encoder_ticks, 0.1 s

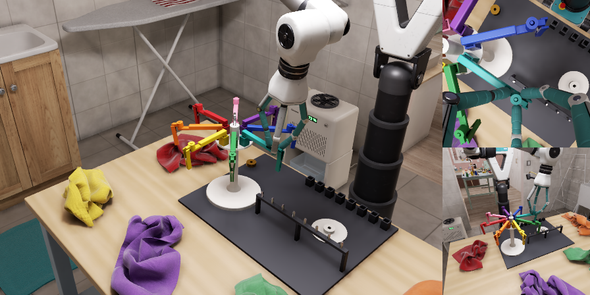R joints 103 15 -110 93 103 -84 -15, 567 -25 227, -6 -18 -98, 1 98 -19, 18, tips 0 -16 199, 12 7 199, -14 8 199. Torso joints 488. Base. Camera 1308 514 803, -61 -58 -54, -69 72 0
3219,2216,796,3104,3214,1088,1876,18,0,-16,199,12,7,199,-14,8,199,488,0,0,2048

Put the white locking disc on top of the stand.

3219,2216,796,3104,3215,1088,1876,20,0,-16,199,14,8,200,-13,8,199,488,0,0,2048
